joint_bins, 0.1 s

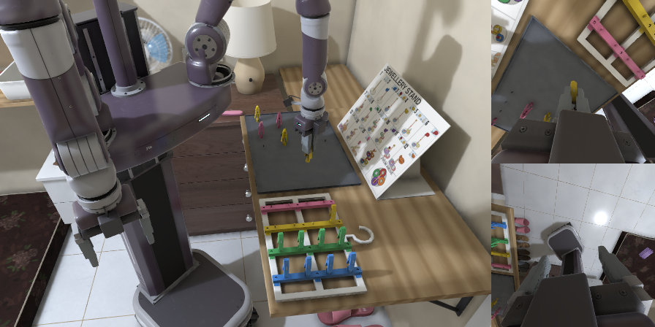R joints 20 23 2 147 1 7 -2, 280 -270 271, 1 0 -100, -34 -94 0, 94. L joints 38 23 55 97 -2 4 -48, 285 364 138, 0 1 -100, -22 -97 -1, 11. Torso joints 885. Base. Camera 743 -407 802, -53 56 -63, 74 67 -3

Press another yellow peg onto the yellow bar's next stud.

128 128 128 128 128 128 128 255 114 129 129 122 139 131 117 0 128 128 128 128
